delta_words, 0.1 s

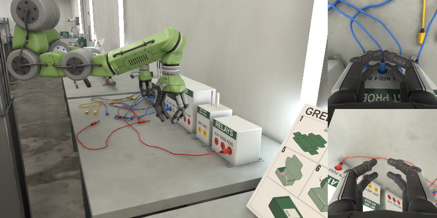R 23 306 919, 0 100 0, -89 0 46, 22, tips 18 -19 147, 18 19 146, -18 19 147, -18 -19 146. L -103 403 1627, 6 100 2, -36 0 93, 0, tips 18 7 144, 18 -6 144, -18 -10 145, -18 12 146. Base. Camera 454, 0 29 96, 100 0 0

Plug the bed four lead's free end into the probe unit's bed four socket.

R right 1 open 1t500499500i500500500m500501500r500500500 L up 1 tipaway 0t500469478i500543463m500546461r500451460 B500500500
